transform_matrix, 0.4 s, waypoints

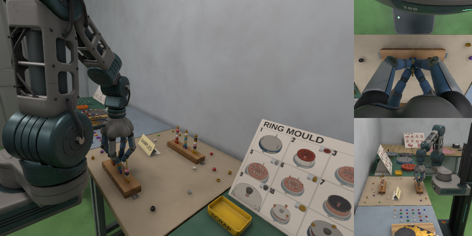R 299 -11 94, 0 0 -100, 71 71 0, 16, tips 0 -18 158, 17 0 158, 0 17 158, -18 0 158. Base. Camera 80 -560 442, 64 71 -31, 76 -65 7
matrix: -0.706 0.708 0.002 0.299 0.708 0.706 -0.001 -0.011 -0.002 0.000 -1.000 0.094; gripper: 0.016; thumb: 0.000 -0.018 0.158; index: 0.017 0.000 0.158; middle: 0.000 0.017 0.158; ring: -0.018 0.000 0.158
base: 0.000 0.000 0.000

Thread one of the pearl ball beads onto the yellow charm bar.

matrix: -0.706 0.708 0.002 0.301 0.708 0.706 -0.001 -0.011 -0.002 0.000 -1.000 0.135; gripper: 0.038; thumb: 0.000 -0.028 0.158; index: 0.028 0.000 0.158; middle: 0.000 0.028 0.158; ring: -0.029 0.000 0.158
